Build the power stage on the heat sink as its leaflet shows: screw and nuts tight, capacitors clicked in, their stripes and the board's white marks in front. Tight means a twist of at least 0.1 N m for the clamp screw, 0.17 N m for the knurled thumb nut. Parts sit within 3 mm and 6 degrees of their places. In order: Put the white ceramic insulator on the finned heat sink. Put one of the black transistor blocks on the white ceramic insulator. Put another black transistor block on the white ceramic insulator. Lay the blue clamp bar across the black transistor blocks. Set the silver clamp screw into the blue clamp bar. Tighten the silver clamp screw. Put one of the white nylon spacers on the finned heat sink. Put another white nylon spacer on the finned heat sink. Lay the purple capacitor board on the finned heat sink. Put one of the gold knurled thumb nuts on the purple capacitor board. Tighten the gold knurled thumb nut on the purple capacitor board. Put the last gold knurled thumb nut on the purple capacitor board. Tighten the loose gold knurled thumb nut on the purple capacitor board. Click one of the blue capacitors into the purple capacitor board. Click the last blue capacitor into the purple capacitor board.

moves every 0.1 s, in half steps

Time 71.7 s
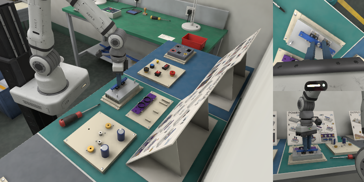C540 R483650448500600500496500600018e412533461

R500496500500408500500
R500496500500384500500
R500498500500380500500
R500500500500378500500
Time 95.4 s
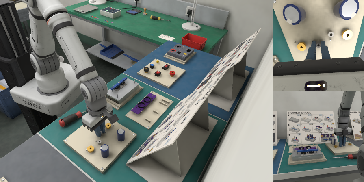C540 R469660377500600500439500421013e421542431

R500462500
R503436503
R506424511
R517432537
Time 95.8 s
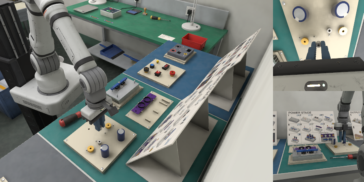C540 R470649378500600500439500421013e418539436

R530454566
R543478593
R549492607
R551498616
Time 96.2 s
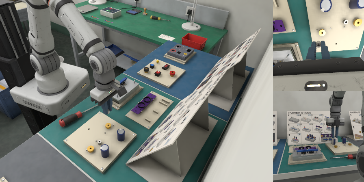C540 R477643395500600499439499421013e416536445

R553500617
R553500617
R551502616
R553502617
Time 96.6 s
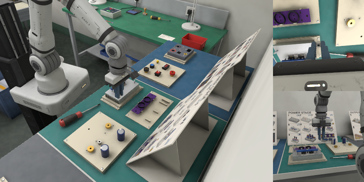C540 R487643418500600499439499421013e416535453

R553500617
R553500617
R551500613
R546502602
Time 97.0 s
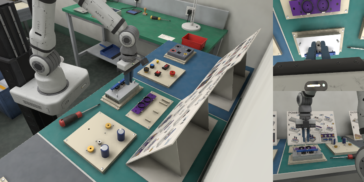C540 R497643441500600499439499421013e420536459

R540506585
R527512558
R516518532
R506514514
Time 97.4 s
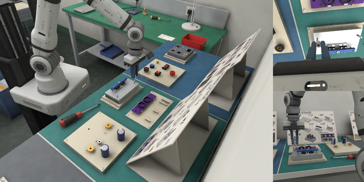C540 R503645454500600500439500421013e425537462

R501508504
hold
hold
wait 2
R499502499
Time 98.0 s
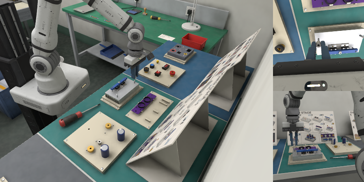C540 R503646455500600500439500421013e425537462

R499504499
R499508499
R500510500
R500512500
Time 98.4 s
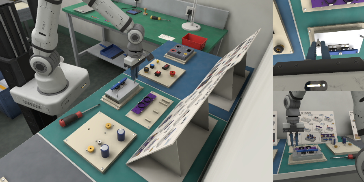C540 R503647454500600500439500421013e426537462

R500512500
R499514501
R499514501
R500514500
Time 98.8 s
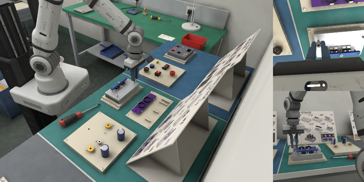C540 R503650455500600500439500421013e427538462

R500512500
R499512499
R499512499
R500510500
